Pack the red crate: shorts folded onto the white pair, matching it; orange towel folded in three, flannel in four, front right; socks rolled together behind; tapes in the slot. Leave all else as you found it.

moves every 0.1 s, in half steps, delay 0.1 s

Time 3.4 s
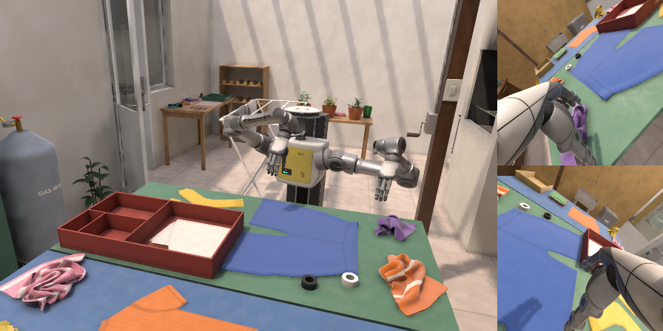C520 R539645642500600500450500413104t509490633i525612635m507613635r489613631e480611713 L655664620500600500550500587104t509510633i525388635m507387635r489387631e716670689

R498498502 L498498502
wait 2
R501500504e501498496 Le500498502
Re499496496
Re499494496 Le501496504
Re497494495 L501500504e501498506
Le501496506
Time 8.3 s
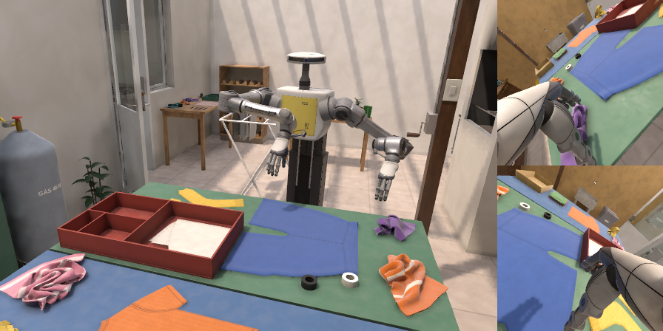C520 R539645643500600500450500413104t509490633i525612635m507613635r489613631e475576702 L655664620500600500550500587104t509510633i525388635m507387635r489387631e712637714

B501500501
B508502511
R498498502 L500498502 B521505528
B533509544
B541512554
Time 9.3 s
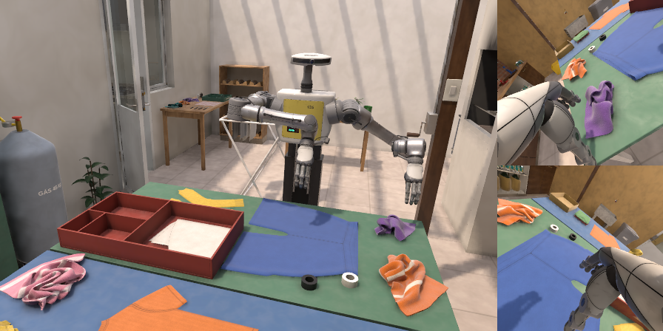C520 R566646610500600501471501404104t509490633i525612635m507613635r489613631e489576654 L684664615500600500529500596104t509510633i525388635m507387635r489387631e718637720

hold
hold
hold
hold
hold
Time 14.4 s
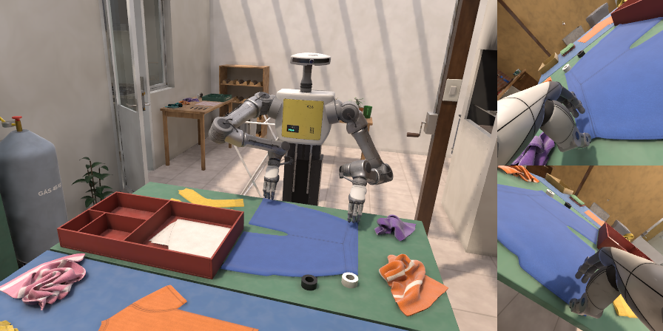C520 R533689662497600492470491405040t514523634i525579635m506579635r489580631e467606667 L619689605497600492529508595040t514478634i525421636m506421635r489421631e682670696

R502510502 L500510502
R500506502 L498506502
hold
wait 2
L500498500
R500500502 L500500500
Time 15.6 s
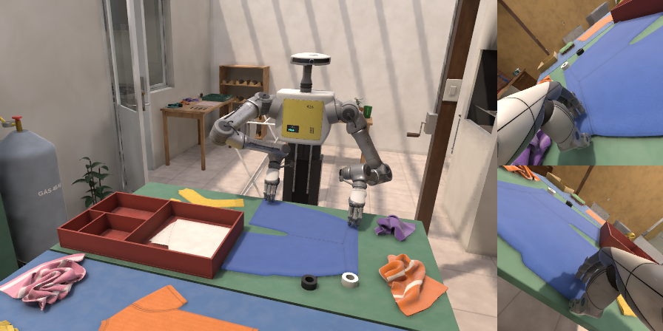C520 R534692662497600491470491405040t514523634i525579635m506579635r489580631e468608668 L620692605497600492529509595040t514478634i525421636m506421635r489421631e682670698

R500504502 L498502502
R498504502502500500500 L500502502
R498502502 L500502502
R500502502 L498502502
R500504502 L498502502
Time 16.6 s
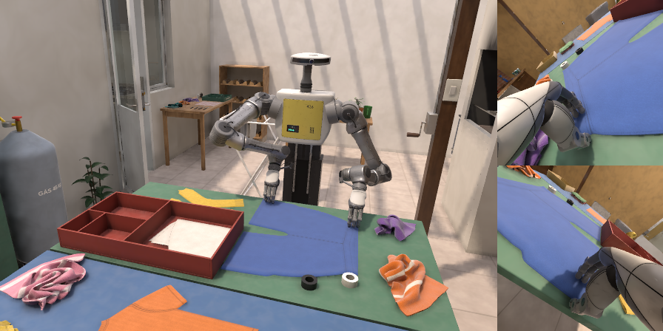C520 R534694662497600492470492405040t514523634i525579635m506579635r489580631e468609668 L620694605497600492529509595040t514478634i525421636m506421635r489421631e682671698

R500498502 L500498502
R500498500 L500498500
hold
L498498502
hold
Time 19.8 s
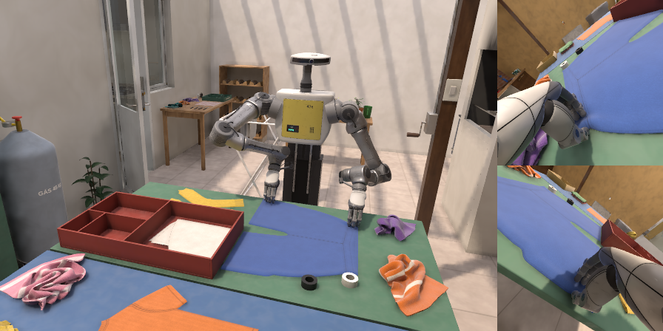C520 R534695662497600493470492405018t517538632i525569634m507573634r489570631e468609668 L620695604497600492529509595022t516468633i524431635m506428635r489433631e682671698

R500500500t499497501i500501500r500498500
Rt499496501i500501501 L500500502
R500502502t499496501r500499500 Lt499503501
Rt499497501 Lt499502500m500501500r500501500
Rt499500500i500499499m500499500r500499500 L500502502t500499500i500501500m500502500
Rt499501500i500498499m500498500 Lt500498500i500502500
R500500502t500507498i499495498m500497499 Lt500492498i500506498m500504499
Rt501514496i499491498m500495499 Lt501484496i499510497m500506499r500501500
Rt501514495i499492498m500495499 Lt501485496
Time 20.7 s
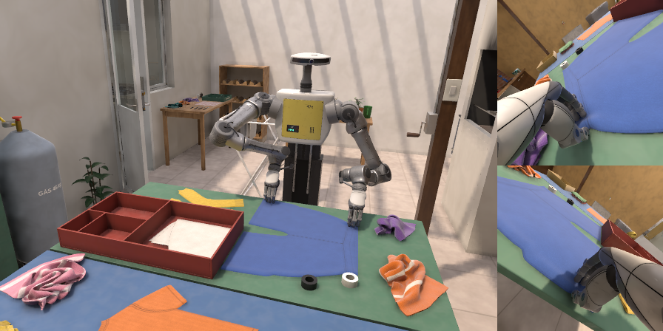C520 R534695662497600493470492405012t517540632i524566633m506571634r489567631e468609668 L620695604497600492529509595015t516464632i524435634m506431635r489435631e682671698

R498502502t500509497r500498500 Lt500492498r500502500
Rt499503500i500497500r500497500 Lt499498500i500502500r500502500
Rt498499501i500499501m500500501 Lt499502501i500501501r500502500
Rt498496502i500500501r500498500 Lt499503501m500501500r500502500
Rt498495502r500498500 Lt499503501i500500501r500502500
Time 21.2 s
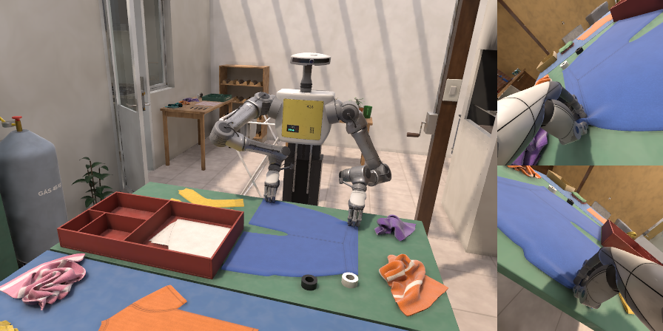C520 R534695662497600492470492405003t518546631i524563634m507567634r489565631e468609668 L620695604497600492529509595007t517459632i524438634m506434634r489437631e682671699

Rt498495502i500501501r500498500 L498502502t499503501r500502500
Li501499500m500501500
Rt499496501m500500501 Lt499502500i501498500r499500500
Rt499495502i501502501m500501501r500502500 Lt499503502i501498501m500500501r500497500
Ri501501501m500497501 Lt499503501i500498501m500499501r500497500
Rt499500500i500499500m500499500r500498500 Lt500496499i500502499m500501499r500501500
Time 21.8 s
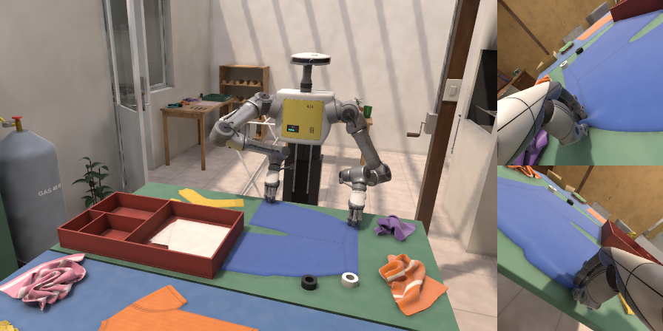C520 R534695662497600492470492405007t517541633i524563635m507567635r489563631e468609668 L620695604497600492529509595010t517461633i525437635m506434635r489438631e682671699

R498502502t500507498i499495499m500498499 L500502502t501488496i499507497m500505498r500504500
Rt501512496i499493497m500497498r500496500 Lt501483494i499510497m500506498
Rt501517493i499490496m500495498 Lt502476490i498514495m500508498
Rt502519492i499489496m500495498 Lt502475488i498515494m500508497
Rt502525488i498485494m499493497 Lt503474488i497516493m499508497
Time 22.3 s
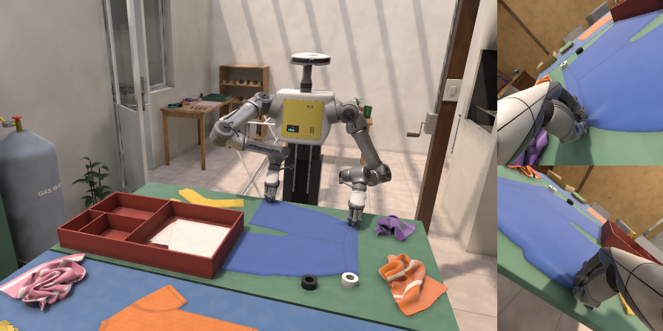C520 R534695662497600492470492405001t518545632i525561634m507563634r489560631e468609668 L620695604497600492529509595002t518456632i525440634m507436634r489441631e682671699

Rt503526488 Lt502475488r500501500
Rt503526487i497484493 Lt502475488i497517493m499509497
Rt503526487m500493497r500499500 Lt502475488r500502500
Rt503526487 Lt503475488i497518493
Rt503526487i497483493 Lt503474487m500509496
Rt503526487m500492497 Lt503474487r500501500
R500494500t503526487 L500500502t503473487i497518492r500501500
R500484500t503526487r500499500 L500494500t503473487r500501500
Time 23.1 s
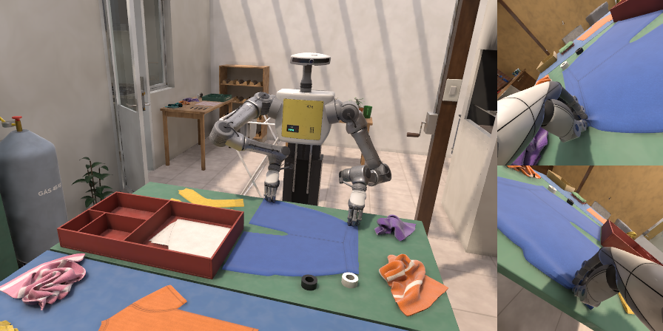C520 R534695662497600492470492405000t518546632i526561635m506563634r489559631e468609668 L620694604497600492529509595000t518455632i524440635m506439634r489443631e682671698

R500474498t503526487i495483493 L500486500t503473487
R498464498498498500500t503526487 L498480498t503473486i497519492m500509496r500501500
R497454495t503526487 L498474498500500498500t503473487
R496448493t503526487i497481492 L497470497t503473486r500501500
R496446489t503526487r500499500 L499470494t503472486r500501500
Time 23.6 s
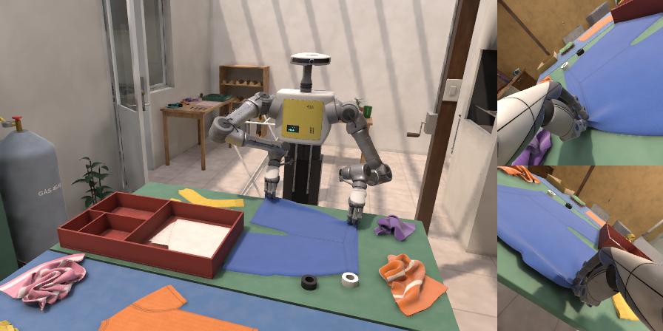C520 R533686660497600491471491405000t518548632i524562635m507561634r489558631e467601667 L619690604498600492529509595000t518454632i528442635m507440634r489444631e682670695

R496448489t503526487 L496470493t503472486
R495450487t503526487 L496470493t503472486
R492450483t503526487m500493498 L496472493t503472486r500501500
R491450479t503526486m499493497 L496472493t503472486m499509496
R491450477t503526487i496480492m499492497 L496474491t503472486
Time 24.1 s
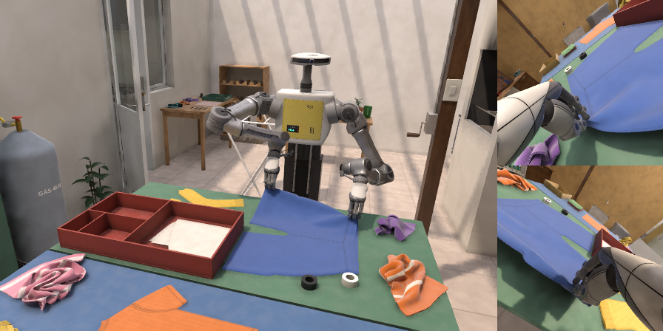C520 R532672656497600492471491405000t518548632i525562636m507561634r489557631e464588667 L619683601498600492529509595000t518454632i528442635m507440634r489445632e682668689

R492450473t503526487 L496474489t503472486
R490452472t503526486i497479491 L496474489t503472486
R489454470t503525487r499499500 L496476489t503472486
R489454468t503525487 L496476489t503472486
R489456468t503525487r500499500 L496476489t503472486i493518492
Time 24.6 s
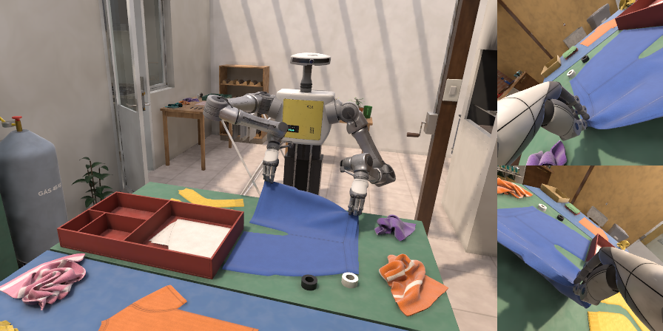C520 R530659648497600492471491405000t518549632i522564636m506560634r489556631e460574671 L618677598498600492529508595000t518454633i528442635m506440634r489446632e681667683

R489458466t503525487 L495476487t503472486
R489458466t503525487 L495478487t503472486
R489460466t503525487 L495480487t503472486
R489462466t503525487 L495480487t503472486m500509496
R489464466t503525487 L496482489t503472486
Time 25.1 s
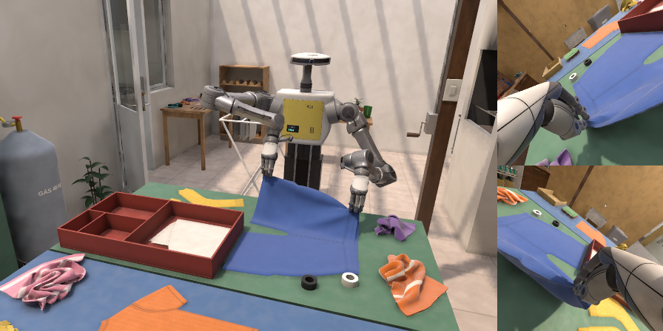C520 R527649638497600492471491405000t518549632i522564636m506560634r489556631e456565676 L616671593498600492529508595000t518454633i528442635m506440634r489446632e679665677

R486464462t503525487 L496482489500498500500t503472486r500501500
R486464462502500498500t503525487 L495482487t503472485m499509496
R487466460t503525487 L493482487502500500500t503472485
R487468458t503525487 L493482485t503472486
R485468458502500500500t503525487 L495484485502500498500t503472486
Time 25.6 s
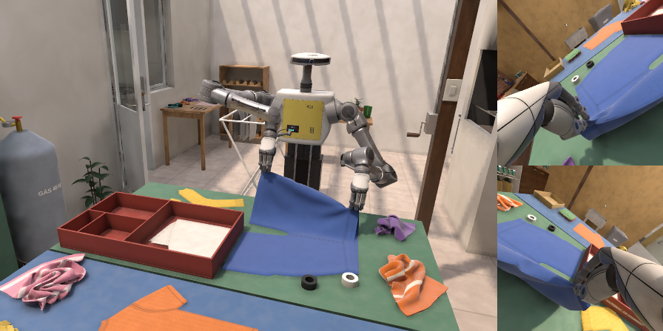C520 R524640627498600493471493405000t518549632i522564636m506560634r489556631e454560679 L615667590498600493529507595000t518453633i528442635m507441635r489447632e677662671

R485468458t503525487 L497484486502500498500t503471486
R487472460t503525487 L496486489502500500500t503471485
R489478466500500500500t503525487 L496488489t503471485i493519492
R491484475t503525487 L496492493t503471485
R492488483t503525487 L497494497t503471485m499510496r500501500
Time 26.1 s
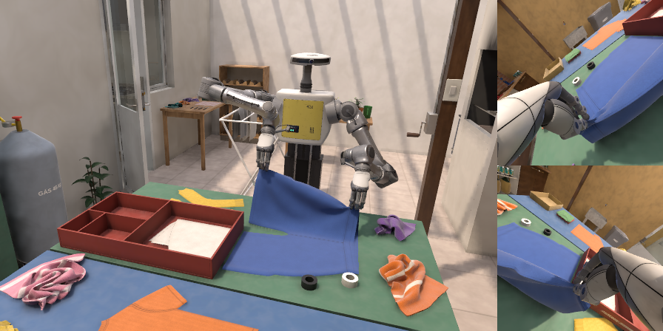C520 R520633616498600495471494404000t518549632i522564636m506560634r489556631e454557680 L614664585499600495529505596000t518453633i530444635m507441635r489447632e675660666

R496492493500500500500t503525487 L498494498t503471485i491516493
Rt503525487 Lt503471485
Rt503525487 Lt503470485
Rt503525487 Lt504470485r500501500
R498498502t503525487 Lt504470484m500510495
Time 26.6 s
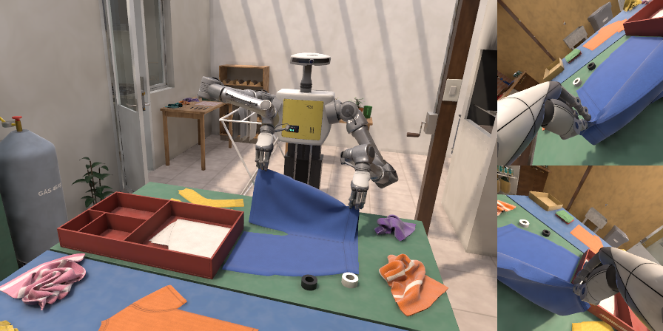C520 R520632614498600495471495404000t518549632i522564636m506560634r489556631e454557680 L614664585499600495529506596000t518454633i531445635m506442635r489448632e675660665

Rt503525487 Lt504470484i490516492
Rt503525487 L500498502502500500500t504470484
Rt503525487 Lt504470484
Rt503525487 Lt504470484
Rt503525487 Lt504470484
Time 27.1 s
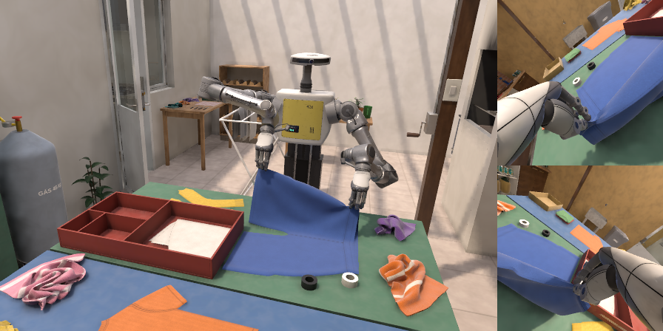C520 R520632614498600495471494404000t518549632i522564636m506560634r489556631e454557680 L614664585499600496529505596000t518454633i530445635m506442635r489448632e675660665

Rt503525487 Lt504470484
Rt503525487 Lt504470484
Rt503525487 Lt504470484
Rt503525487 Lt504470484 B502500500
Rt503525487 Lt504470484 B508500500
Rt503525487 Lt504470484 B517500500
Rt503525487 Lt504470484 B528500500
Rt503525487 Lt504470484 B537500501
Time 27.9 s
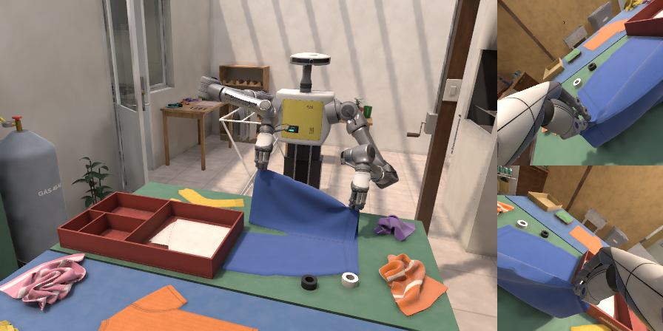C520 R518632608498600494471494404000t518549632i522564636m506560634r489556631e452557674 L612663579499600495529505596000t518454633i530445635m506442635r489448632e673660658

Rt503525487 Lt504470484 B543500501
Rt503525487 Lt504470484 B547500500
Rt503525487 Lt504470484 B550500500
Rt503525487 Lt504470484 B549500501
Rt503525487 Lt504470484 B546500501
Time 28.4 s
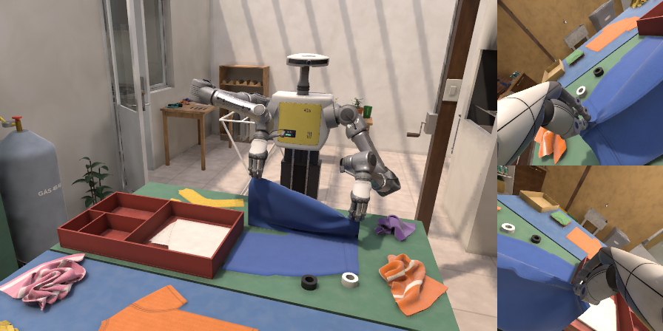C520 R511632583498600495471494404000t518549632i522564636m506560634r489556631e445557649 L605664554499600496529505596000t518454633i530445635m506442635r489448632e666660634

Rt503525487 Lt504470484 B541500500
Rt503525487 Lt504470484 B533500500
Rt503525487 Lt504470484 B524500500
Rt503525487 Lt504470484 B514500500
Rt503525487 Lt504470484
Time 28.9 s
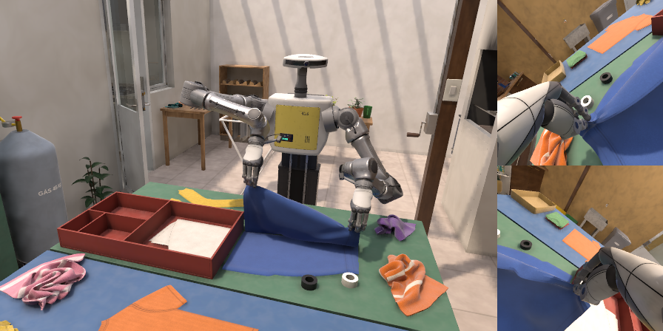C520 R506632567498600495471495404000t518549632i522564636m506560634r489556631e440557634 L600664539499600496529504596000t518454633i530445635m506442635r489448632e662660619

Rt503525487 Lt504470484
Rt503525487 Lt504470484
Rt503525487 Lt504470484
Rt503525487 Lt504470484
Rt503525487 L498500500t504470484
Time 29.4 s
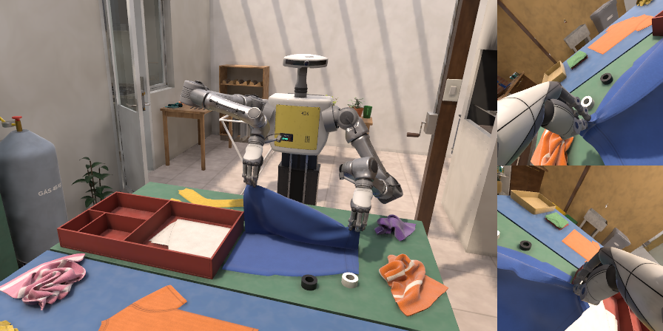C520 R506632568498600495471494404000t518549632i522564636m506560634r489556631e440557634 L600664539499600496529505596000t518454633i530445635m506442635r489448632e661660619

Rt503525487 Lt504470484
Rt503525487 Lt504470484
Rt503525487 Lt504470484
Rt503525487 Lt504470484
Rt503525487 Lt504470484
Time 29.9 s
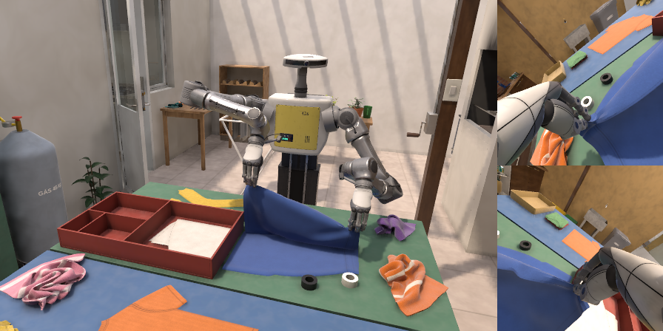C520 R506632568498600495471494404000t518549632i522564636m506560634r489556631e440557634 L600664539499600496528505596000t518454633i530445635m506442635r489448632e661660619

R498500500t503525487 Lt504470484
R497504497t503525487 L498500500t504470484
R496510491502500500500t503525487 L498502498502500500500t504470484
R494516483t503525487 L497506495t504470484
R491522477504500499500t503525487 L496508491502500500500t504470484
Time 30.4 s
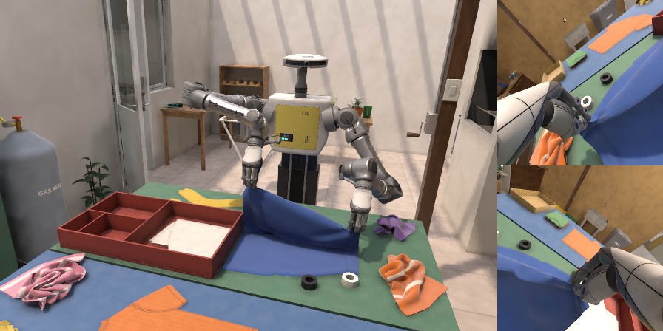C520 R506634565498600496472496404000t518549632i522564636m506560634r489556631e441559633 L600665538499600497529504596000t518454633i530445635m506442635r489448632e661660619

R488526472503500497500t503525487 L496510489504500499500t504470484
R487530468503500497500t503525487 L496510489503502497500t504470484
R487534466504502499500t503525487 L495512487503502497500t504470484
R489534466504502499500t503525487 L493512487504500499500t504470484
R489534468503500497500t503525487 L494514489504500499500t504470484
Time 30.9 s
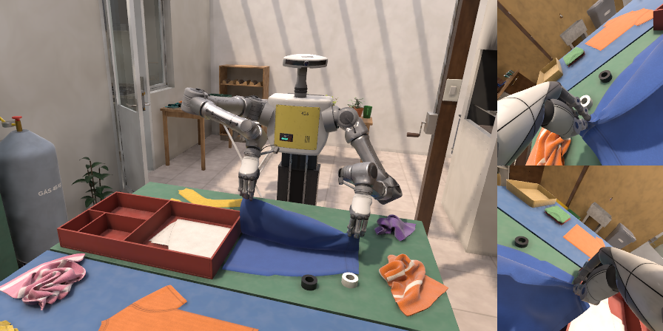C520 R503643556500600501471501404000t518549632i522564636m506560634r489556631e443565629 L599668534500600501529499596000t518454633i530445635m506442635r489448632e659659616

R489534468503500497500t503525487 L496514489504500499500t504470484
R489536468503500497500t503525487 L496512489504500499500t504470484
R489536468503500497500t503525487 L495512487506500499500t504470484
R487536468504500499500t503525487 L495514487505500497500t504470484
R489538470504500499500t503525487 L495514487503500497500t504470484
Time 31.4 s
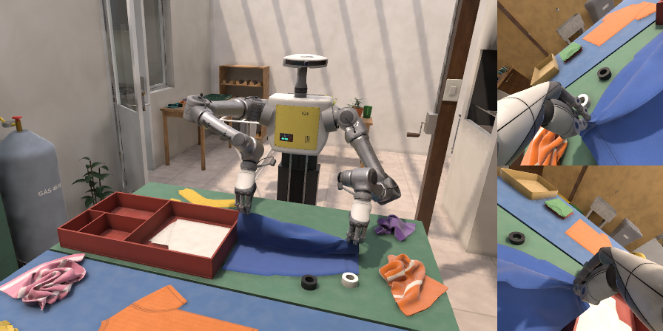C520 R500654547502600506471506405000t518549632i522564636m506560634r489556631e446573625 L598673531502600506529494595000t518454633i530445635m506442635r489448632e656658613

R490538472503500497500t503525487 L496514489504500499500t504470484
R490536472503500497500t503525487 L496514489504500499500t504470484
R488536472t503525487 L496516489504500499500t504470484
R490538472504500499500t503525487 L494516489504500499500t504470484
R490540473504500499500t503525487 L496516489505500497500t504470484
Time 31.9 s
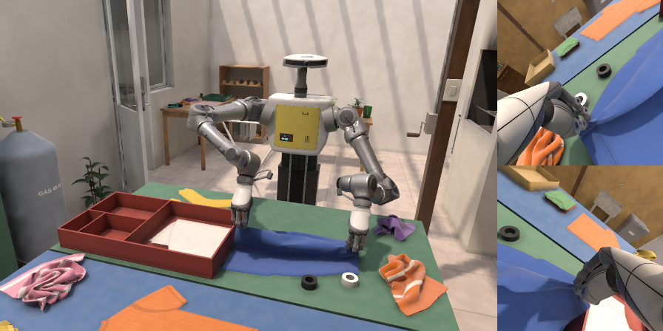C520 R497664538503599511471511405000t518549632i522564636m506560634r489556631e450582621 L596678527503599510529489595000t518454633i530445635m506442635r489448632e653658610

R492540473503500497500t503525487 L495516487505500497500t504470484
R490542473504500499500t503525487 L496516489504500499500t504470484
R490540473504500499500t503525487 L496514489504500499500t504470484
R493534479t503525487 L496512491504500499500t504470484
R494528483502500498500t503525487 L496512493504500499500t504470484
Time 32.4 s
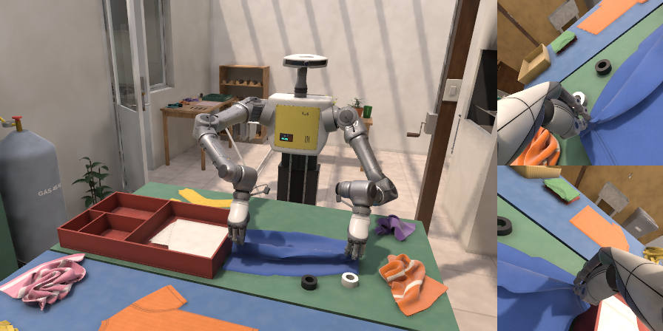C520 R495676531504599516471516406000t518549632i522564636m506560634r489556631e456591617 L595683524504599515529484594000t518454633i530445635m506442635r489448632e650656607

R494522489t503525487 L497508495t504470484
R496516493500500500500t503525487 L497504497t504470484
Rt503525487 L498500500500500498500t504470484
Rt503525487 Lt504470484
Rt503525487 Lt504470484
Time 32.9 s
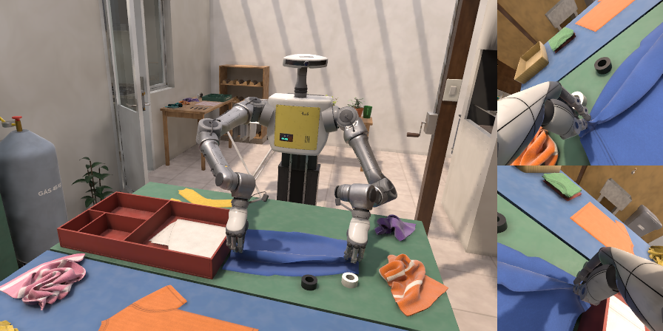C520 R494679528505598517471517406000t518549632i522564636m506560634r489556631e458595616 L595684522505598517529483594000t518454633i530445635m506442635r489448632e649656606

Rt503525487 Lt504470484
Rt503525487 L500498502t504470484
Rt503525487 Lt504470484
Rt503525487 Lt504470484
Rt503525487 Lt504470484
Rt503525487 Lt504470484
Rt503525487 Lt504470484
Rt503525487 Lt504470484
Rt503525487 Lt504470484
R498500502t503525487 Lt504470484
R498504500502502500500t503525487 L498500500502500500500t504470484
R497508497t503525487 L498502498t504470484
R497514495504500499500t503525487 L500502498504500499500t504470484
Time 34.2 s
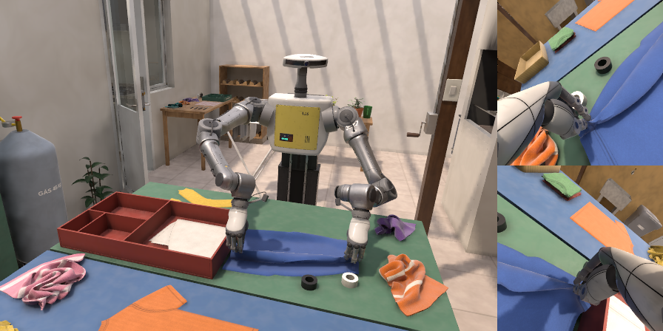C520 R494680528505598517471518406000t518549632i522564636m506560634r489556631e459596616 L595685522506598517529482594000t518454633i530445635m506442635r489448632e649656606

R496520493503500497500t503525487 L500504498504502499500t504470484
R494522489503500497500t503525487 L499506496504502499500t504470484
R496522489504500499500t503525487 L497506497506500499500t504470484
R496520491504500499500t503525487 L498504498t504470484
R497516495504500499500t503525487 L498502498502500500500t504470484
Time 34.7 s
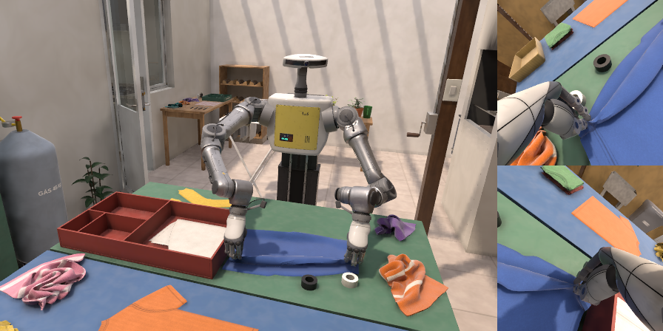C520 R493686525507597522471523407000t518549632i522564636m506560634r489556631e465602614 L595687521506597522529477593000t518454633i530445635m506442635r489448632e647655604

R495510497t503525487 L500500500502500500500t504470484
R498504500500500500500t503525487 Lt504470484
R498500502t503525487 L498498502t504470484
Rt503525487 Lt504470484
Rt503525487 Lt504470484
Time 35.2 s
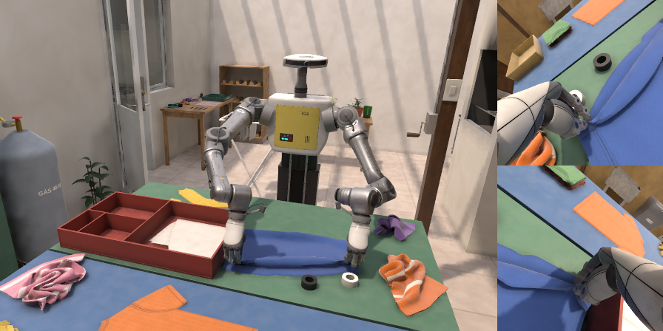C520 R493688524507597523471524407000t518549632i522564636m506560634r489556631e467604613 L595687521507597523529476593000t518454633i530445635m506442635r489448632e646654603

Rt503525487 L500498502t504470484
Rt502525487 Lt503471485
Rt501515493i500484494m501497499r500503500 Lt502480491i492510495m500505497r500496500
Rt499499500i502494498m501502501r500507500 Lt500498498i494499499m500498499r500492500
Rt498489502i502500499m501505501r500508500 Lt498509501i496493500m500494500r500489500
Rt498487502i500502499m500505501r500506500 Lt498511501i498494499
Rt498488502i500504500 Lt498510502i499494500m500496501r500494500
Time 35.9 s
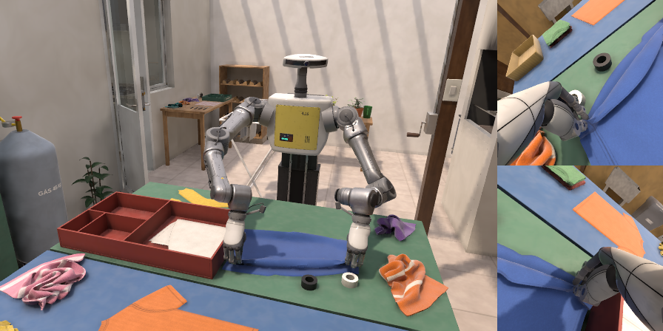C520 R493688524507597523471524407003t517543633i525561635m507563635r489563631e467604613 L595687521507597523529476593004t517458633i525439635m506438635r489439631e646654603

Rt499496501m500501501 Lt499504500i499497500
Lt500500501
Rt500499500i500503500m500502500r500503500 Lt500501500i500499500m500498500r500497500
Rt499495500i500506501m500505500r500506500 Lt499504500i501495501m500495500r500494500
Rm500505500
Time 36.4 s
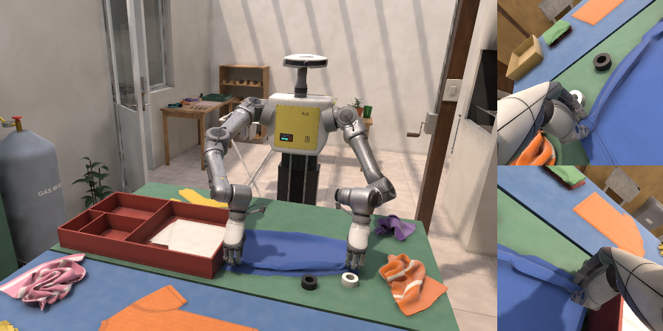C520 R493688524507597523471524407017t516534634i525568635m506567635r489568631e467604613 L595687521507597523529476593017t516466635i525433635m506433635r489432631e647654603

Ri500503500 Li500497500
hold
Lt500501500
Rt500499500i500501500m500501500r500501500 Li500499500m500499500
Rt499496500i500504500m500505500r500505500 Lt499504500i500496500m500496500r500496500
Rt499495500i500505500m500506500r500506500 Lt499506500i500494500m500494500r500494500
hold
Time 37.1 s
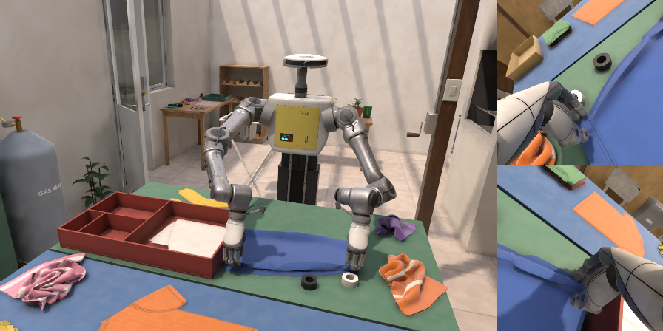C520 R493688524507597523471524407031t515528635i525574635m507575635r489575631e467604613 L595687521507597523529476593029t515472635i525427635m506426636r489426631e647654603

hold
hold
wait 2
R501486504498500500500t500499500i500501500 L498488502
R501470506496500501500 L499478504496500501500
R500454508492500502500t500498500i500501500m500501500r500501500 L499464506492500502500t500501500i500499500m500499500r500499500
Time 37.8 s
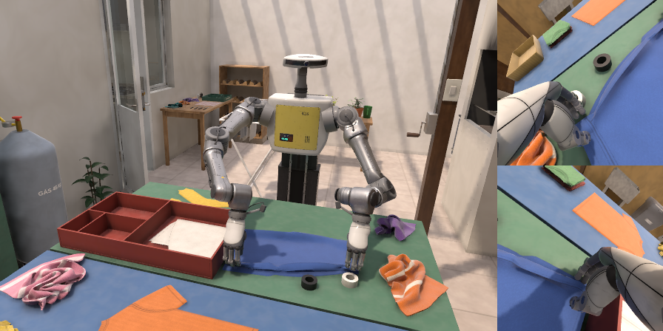C520 R493686524507597522471523407035t514525635i525576635m507576636r489577631e465601614 L594685521506597522529477593035t514475634i525424635m506424636r489423631e647654603

R503444512490500502500t500499500 L498456509490500502500
R503432512491500504500t500498500i500502500m500502500r500502500 L494446509490500502500t500502500i500498500m500498500r500498500
R501428512491500504500t500499500i500501500m500501500r500501500 L490440512490500502500t500501500i500499500m500499500r500499500
R499430513490498502500t500498500i500503500m500502500r500502500 L486436513490500502500t500503500i500497500m500497500r500497500
R497434513492498502500t500499500i500501500m500501500r500501500 L483438518492498502500t500501500i500499500m500499500r500499500
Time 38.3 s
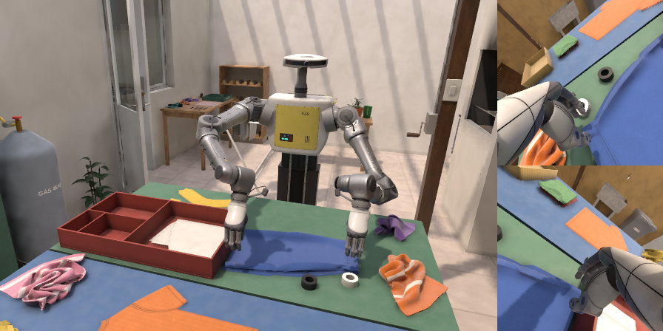C520 R493669526504599512471513405039t514523634i525579635m507579636r489579631e457588617 L593671523504599513529487595039t514477634i525422635m506422636r489421631e649653603

R491434514494496501500t500497500i500503500m500503500r500503500 L476436523495496503500t500503500i500497500m500497500r500497500
R485436517494496501500t500499500i500501500m500501500r500501500 L472436531495496503500t500501500i500499500m500499500r500499500
R478438519494494501500t499496500i500503500m500503500r500503500 L464434534494494501500t499504500i500497500m500497500r500497500
R474438520494494501500t500499500i500501500m500501500r500501500 L457434538494494501500t500501500i500499500m500500499r500500499
R470442521494494501500t499496500i500503500m500503500r500504500 L452436541494494501500t499504500i500497500m500497500r500497500
